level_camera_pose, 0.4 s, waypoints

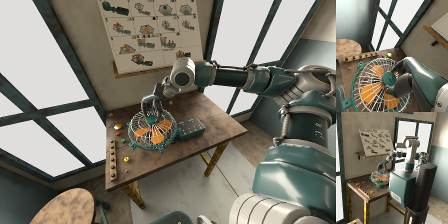R -72 323 335, -8 98 -16, -87 0 50, 25, tips 16 21 124, 15 77 125, 6 45 63, -10 43 56, -22 42 51. Base. Head -21 43. Camera 498, -1 66 75, 100 2 0
R482581334492598484413500550025t500500500i500500500m500500500r500500500l500500500 B500500500 E500500

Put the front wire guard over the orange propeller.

R482581334491598485413500550010t499519496i503482497
